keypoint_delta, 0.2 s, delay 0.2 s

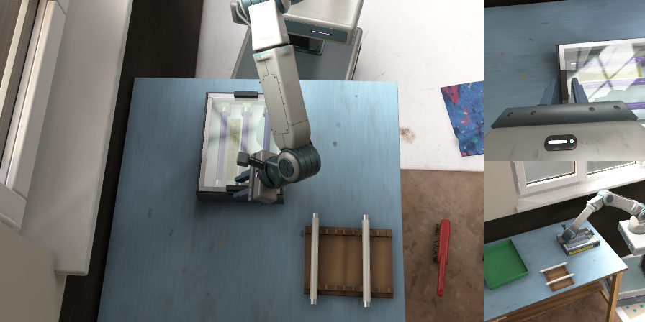R -118 1308 472, -61 79 6, 7 -2 100, 30. Camera 1381, -8 92 38, 100 9 0

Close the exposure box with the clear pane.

R500472502502500500501500500
